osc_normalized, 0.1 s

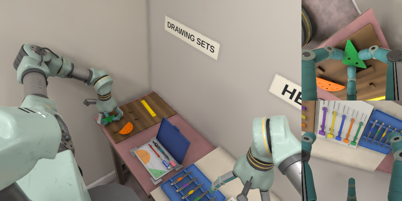R 482 9 895, 0 0 -100, 0 100 0, 142, tips 0 -82 147, 71 41 147, -71 41 147. L 259 621 685, 0 0 -100, -10 99 0, 30, tips 0 23 132, 21 -12 132, -19 -11 132. Base. Camera 139 -168 1505, 29 68 -67, 91 -41 -2

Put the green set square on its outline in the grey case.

[0.000, 0.000, 0.000, 0.000, 0.000, 0.000, -1.00, 0.000, 0.000, 0.000, 0.000, 0.000, 0.000, 0.000, 0.000, 0.000, 0.000, 0.000, 0.000, 0.000, 0.000, 0.000, 0.79, 0.000, 0.000, 0.000, 0.000, 0.000, 0.000, 0.000, 0.000, 0.000, 0.000, 0.000, 0.000]
